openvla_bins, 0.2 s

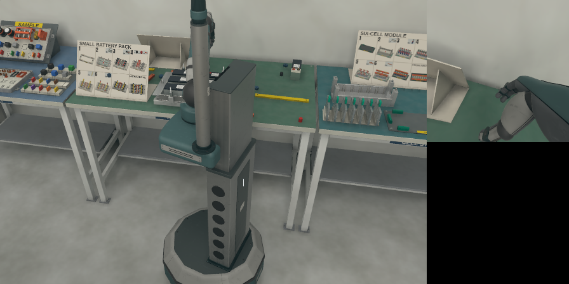R -49 -551 2194, -29 64 71, 47 -55 69, 71, tips 15 4 125, 21 90 126, 4 90 126. Base. Camera 1947, -1 -78 -63

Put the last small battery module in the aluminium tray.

138 119 153 150 136 172 191 128 128 128 128 128 128 128 128 128 128 128 128
